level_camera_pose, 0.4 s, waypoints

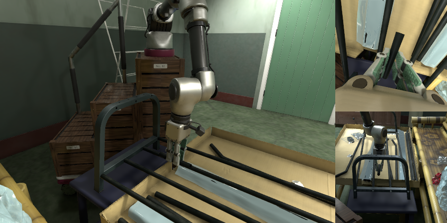R 34 393 576, -7 100 4, -58 -1 -81, 18. Camera 506, 1 36 93, 100 -2 0
R508598394493600504442499419018

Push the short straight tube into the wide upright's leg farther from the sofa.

R506597417495600508438503421000
